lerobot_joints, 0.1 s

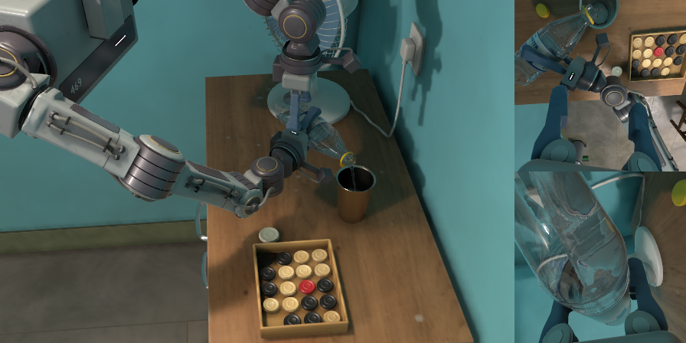R joints 63 -2 54 49 -43 -16 0, 444 156 137, 25 97 0, -1 1 -100, 60. L joints 134 -12 34 75 30 -56 8, 445 30 270, 0 0 -100, 4 -100 0, 72. Torso joints 614. Base. Camera 648 -805 896, -24 70 -67, 95 31 -2
{"right_j1.pos": 63.4, "right_j2.pos": -1.9, "right_j3.pos": 54.2, "right_j4.pos": 49.1, "right_j5.pos": -43.0, "right_j6.pos": -15.9, "right_j7.pos": 0.5, "right_grip.pos": 84, "left_j1.pos": 133.8, "left_j2.pos": -11.7, "left_j3.pos": 33.7, "left_j4.pos": 75.4, "left_j5.pos": 30.5, "left_j6.pos": -55.6, "left_j7.pos": 8.4, "left_grip.pos": 100, "t1.pos": 613.8, "forward.pos": 0.0, "left.pos": 0.0, "turn_left.pos": 0.0}

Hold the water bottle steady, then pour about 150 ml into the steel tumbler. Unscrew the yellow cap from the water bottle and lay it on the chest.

{"right_j1.pos": 63.2, "right_j2.pos": -1.8, "right_j3.pos": 54.7, "right_j4.pos": 48.8, "right_j5.pos": -43.1, "right_j6.pos": -16.3, "right_j7.pos": 1.2, "right_grip.pos": 77, "left_j1.pos": 133.7, "left_j2.pos": -11.7, "left_j3.pos": 33.7, "left_j4.pos": 75.4, "left_j5.pos": 30.5, "left_j6.pos": -55.6, "left_j7.pos": 8.4, "left_grip.pos": 100, "t1.pos": 613.9, "forward.pos": -0.1, "left.pos": 0.0, "turn_left.pos": 0.0}
